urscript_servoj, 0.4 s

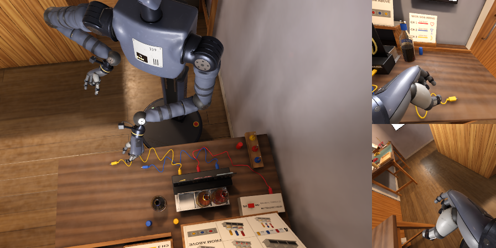R joints -15 67 -73 139 -37 -102 -145, 220 -333 164, 82 3 -57, -20 -92 -35, 53, tips 15 0 124, 15 93 125, 6 43 74, -10 40 66, -22 39 59. L joints 3 6 -50 97 -39 -64 117, 469 -27 101, 45 -48 -75, -73 -69 1, 16, tips 15 -25 124, 15 -69 125, 6 -43 74, -10 -40 66, -21 -40 59. Torso joints 923. Base. Camera 639 341 1350, -33 -11 -94, -36 93 2
servoj([-0.2671, 1.1695, -1.2660, 2.4194, -0.6413, -1.7842, -2.5304]) # right
rq_move(114) # right
set_thumb([0.015, 0.000, 0.124]) # right
set_index([0.015, 0.093, 0.125]) # right
set_middle([0.006, 0.043, 0.074]) # right
set_ring([-0.010, 0.040, 0.066]) # right
set_little([-0.022, 0.039, 0.059]) # right
servoj([0.0466, 0.0974, -0.8717, 1.6938, -0.6748, -1.1209, 2.0464]) # left
rq_move(213) # left
set_thumb([0.015, -0.025, 0.124]) # left
set_index([0.015, -0.069, 0.125]) # left
set_middle([0.006, -0.043, 0.074]) # left
set_ring([-0.010, -0.040, 0.066]) # left
set_little([-0.021, -0.040, 0.059]) # left
set_torso([0.923])
set_base([0.000, 0.000, 0.0000])

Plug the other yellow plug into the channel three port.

servoj([-0.2681, 1.1721, -1.2663, 2.4174, -0.6416, -1.7802, -2.5261]) # right
rq_move(115) # right
set_little([-0.021, 0.039, 0.059]) # right
servoj([0.1089, 0.0732, -0.9029, 1.5104, -0.6580, -0.9798, 2.0624]) # left
set_thumb([0.016, -0.025, 0.124]) # left
set_middle([0.006, -0.043, 0.073]) # left
set_base([0.000, 0.000, -0.0004])
